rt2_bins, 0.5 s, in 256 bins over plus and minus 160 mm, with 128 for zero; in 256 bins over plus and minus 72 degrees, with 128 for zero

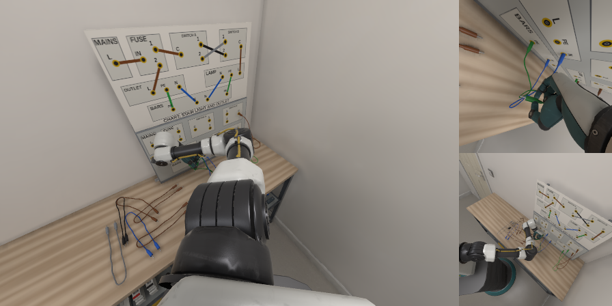R 210 -594 163, -67 21 -71, 17 -89 -42, 0, tips 18 35 106, 19 55 108, 6 45 63, -10 42 56, -22 42 51. Base. Head -84 43. Camera -2 -90 749, 8 -73 -68, -99 -10 0

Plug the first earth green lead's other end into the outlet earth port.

0 150 114 124 99 100 104 254 128 127 128 128 129 129 128 128 128 128 128 128 128 128 128 128 128 128 128 128
